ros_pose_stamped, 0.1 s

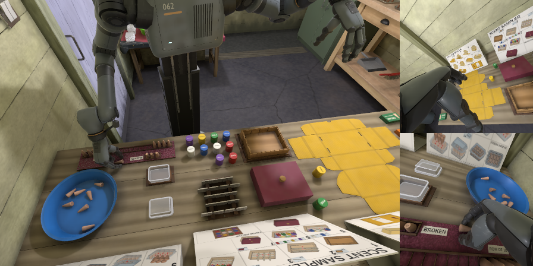R 287 -395 839, -7 34 -94, 84 -48 -24, 11, tips 16 27 124, 25 64 125, 6 44 70, -13 41 62. L 371 421 1226, 1 0 -100, -98 -17 -1, 96, tips 17 13 122, 29 -106 123, 6 -107 125, -18 -107 121. Base. Camera 796 -207 1551, -59 21 -78, 35 94 -1
right_pose: {position: {x: 0.2871, y: -0.3946, z: 0.8391}, orientation: {x: -0.859, y: -0.480, z: -0.053, w: 0.171}}
right_gripper: {position: 0.0107}
right_thumb: {thumb_x: 0.0159, thumb_y: 0.0269, thumb_z: 0.1237}
right_index: {index_x: 0.0251, index_y: 0.0645, index_z: 0.1252}
right_middle: {middle_x: 0.0056, middle_y: 0.0438, middle_z: 0.0700}
right_ring: {ring_x: -0.0133, ring_y: 0.0411, ring_z: 0.0622}
left_pose: {position: {x: 0.3710, y: 0.4207, z: 1.2259}, orientation: {x: -0.766, y: 0.643, z: -0.003, w: 0.004}}
left_gripper: {position: 0.0960}
left_thumb: {thumb_x: 0.0169, thumb_y: 0.0126, thumb_z: 0.1220}
left_index: {index_x: 0.0291, index_y: -0.1060, index_z: 0.1235}
left_middle: {middle_x: 0.0056, middle_y: -0.1069, middle_z: 0.1246}
left_ring: {ring_x: -0.0180, ring_y: -0.1070, ring_z: 0.1210}
base: {forward: 0.0000, left: 0.0000, turn_left: 0.000}

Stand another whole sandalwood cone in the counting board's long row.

right_pose: {position: {x: 0.2873, y: -0.3950, z: 0.8390}, orientation: {x: -0.859, y: -0.480, z: -0.053, w: 0.170}}
right_gripper: {position: 0.0075}
right_thumb: {thumb_x: 0.0169, thumb_y: 0.0299, thumb_z: 0.1237}
right_index: {index_x: 0.0251, index_y: 0.0604, index_z: 0.1252}
right_middle: {middle_x: 0.0056, middle_y: 0.0438, middle_z: 0.0750}
right_ring: {ring_x: -0.0133, ring_y: 0.0401, ring_z: 0.0672}
left_pose: {position: {x: 0.3711, y: 0.4203, z: 1.2260}, orientation: {x: -0.766, y: 0.643, z: -0.003, w: 0.004}}
